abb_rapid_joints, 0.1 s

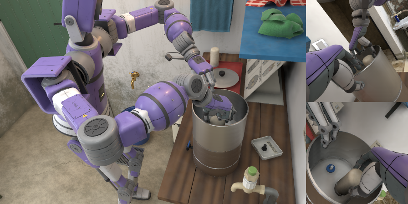R joints 110 46 -94 105 -109 59 -141, 530 -104 278, 0 0 -100, 89 45 0, 46, tips 15 17 124, 24 77 125, 6 80 125, -10 40 66. L joints 103 53 -94 121 49 -26 41, 481 14 305, 30 -38 -88, -54 69 -48, 29, tips 15 -25 124, 24 -69 125, 6 -69 125, -10 -40 66. Torso joints 504. Base. Camera 538 -721 921, -26 70 -66, 96 25 -12
T_ROB_R: MoveAbsJ [110.5,45.7,-93.6,104.9,-108.8,58.8,-141.0], vmax, fine, tool0;
T_ROB_R: g_MoveTo 46.3;
T_ROB_R: Set_thumb [14.6,17.2,124.1];
T_ROB_R: Set_index [24.0,77.5,125.3];
T_ROB_R: Set_middle [6.0,79.5,125.0];
T_ROB_R: Set_ring [-10.0,40.5,65.8];
T_ROB_L: MoveAbsJ [103.5,53.1,-93.9,121.1,49.2,-25.6,40.6], vmax, fine, tool0;
T_ROB_L: g_MoveTo 29.0;
T_ROB_L: Set_thumb [14.9,-25.0,124.3];
T_ROB_L: Set_index [23.8,-68.9,125.2];
T_ROB_L: Set_middle [6.1,-69.0,125.0];
T_ROB_L: Set_ring [-10.1,-40.0,66.2];
Set_torso [504.1];
Set_base [0.0,0.0,0.0];

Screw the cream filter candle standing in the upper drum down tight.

T_ROB_R: MoveAbsJ [111.3,40.7,-94.6,107.7,-120.4,73.6,-109.3], vmax, fine, tool0;
T_ROB_R: g_MoveTo 44.1;
T_ROB_R: Set_thumb [15.2,16.5,124.2];
T_ROB_R: Set_index [24.0,76.6,125.8];
T_ROB_R: Set_middle [6.0,78.0,125.0];
T_ROB_R: Set_ring [-10.0,40.5,64.7];
T_ROB_L: MoveAbsJ [105.6,51.4,-96.3,119.7,53.5,-27.3,38.2], vmax, fine, tool0;
T_ROB_L: g_MoveTo 27.8;
T_ROB_L: Set_thumb [15.0,-26.5,124.2];
T_ROB_L: Set_index [23.4,-68.4,125.1];
T_ROB_L: Set_middle [6.1,-68.1,125.0];
T_ROB_L: Set_ring [-10.1,-40.5,66.3];
Set_base [-0.2,0.0,0.0];
